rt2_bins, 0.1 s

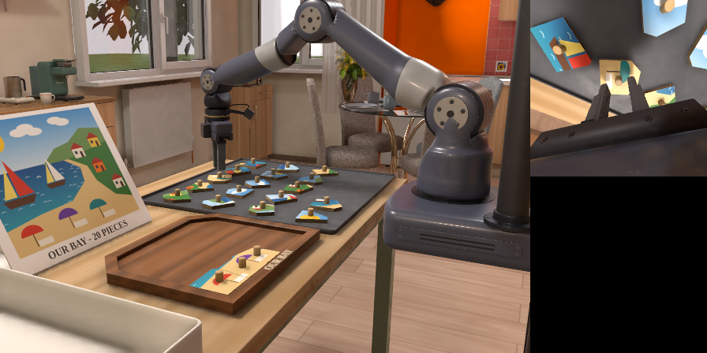R 676 -83 50, -1 0 -100, -74 67 1, 30. Base. Camera -79 1138 376, 44 -87 -24, -89 -45 0

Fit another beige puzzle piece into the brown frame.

0 128 128 124 128 128 128 185 128 128 128
